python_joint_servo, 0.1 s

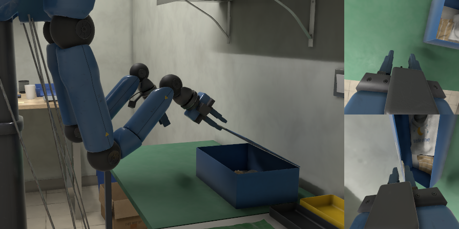R joints -25 8 122 -20 -81 109, 578 -65 1041, 80 0 -60, -60 0 -80, 20. L joints 5 2 135 2 -110 -3, 474 240 996, 45 0 -89, 0 -100 0, 43. Torso joints 687. Base. Camera -41 -1387 1334, 31 93 -18, 95 -32 0
right.servo_j([-0.438, 0.143, 2.138, -0.345, -1.415, 1.902])
right.gripper.move(0.020)
left.servo_j([0.083, 0.035, 2.350, 0.042, -1.919, -0.058])
left.gripper.move(0.043)
torso.move(0.687)
base.move(0.000, 0.000, 0.000)

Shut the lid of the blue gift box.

right.servo_j([-0.460, 0.067, 2.137, -0.379, -1.318, 1.947])
